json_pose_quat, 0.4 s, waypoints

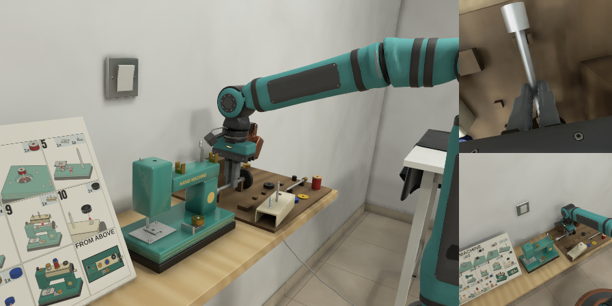R 601 67 47, 0 0 -100, 99 10 0, 9. Base. Camera -19 846 405, 61 -75 -27, -76 -65 7
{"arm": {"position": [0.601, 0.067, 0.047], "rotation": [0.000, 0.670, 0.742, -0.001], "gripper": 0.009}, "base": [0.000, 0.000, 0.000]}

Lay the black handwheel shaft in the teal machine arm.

{"arm": {"position": [0.594, 0.064, 0.086], "gripper": 0.000}}
